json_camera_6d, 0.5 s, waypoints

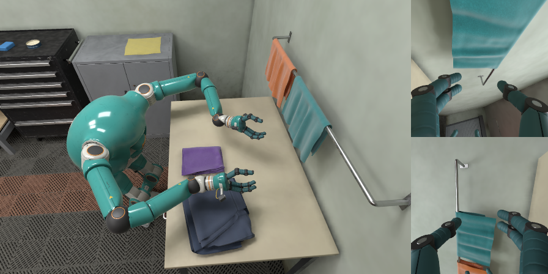R 177 164 903, 97 -13 -19, 23 70 67, 64, tips 0 -41 145, 12 39 147, -12 40 147. L 254 -41 1062, 78 20 -59, -26 -75 -60, 63, tips 0 41 145, 12 -40 147, -12 -40 147. Base. Camera 1802, 0 -67 -74
{"right": {"position": [0.177, 0.164, 0.903], "rotation": [-0.046, 0.700, -0.712, 0.232, 0.701, 0.674], "gripper": 0.064, "thumb": [0.000, -0.041, 0.145], "index": [0.012, 0.039, 0.147], "middle": [-0.012, 0.040, 0.147]}, "left": {"position": [0.254, -0.041, 1.062], "rotation": [0.567, -0.627, 0.534, -0.263, -0.752, -0.604], "gripper": 0.063, "thumb": [0.000, 0.041, 0.145], "index": [0.012, -0.040, 0.147], "middle": [-0.012, -0.040, 0.147]}, "base": [0.000, 0.000, 0.000]}

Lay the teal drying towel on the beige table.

{"right": {"position": [0.177, 0.165, 0.903], "rotation": [-0.046, 0.701, -0.712, 0.231, 0.701, 0.675], "gripper": 0.064, "thumb": [0.000, -0.041, 0.145], "index": [0.012, 0.040, 0.147], "middle": [-0.012, 0.040, 0.147]}, "left": {"position": [0.266, -0.046, 1.085], "rotation": [0.491, -0.671, 0.555, -0.234, -0.716, -0.658], "gripper": 0.063, "thumb": [0.000, 0.041, 0.145], "index": [0.012, -0.040, 0.147], "middle": [-0.012, -0.040, 0.147]}, "base": [0.000, 0.000, 0.000]}
